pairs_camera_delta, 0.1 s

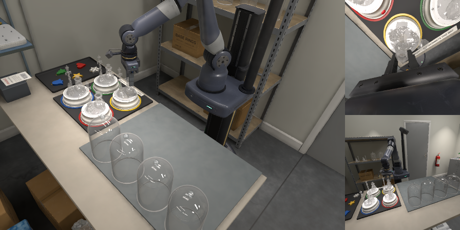R -199 -158 1126, -9 75 65, -43 -62 66, 29. Base. Camera 763, 8 -75 -65

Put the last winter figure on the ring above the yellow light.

position x=-1 y=+4 z=+4 grip=-28 | base forward=+0 left=+0 turn_left=+0.0
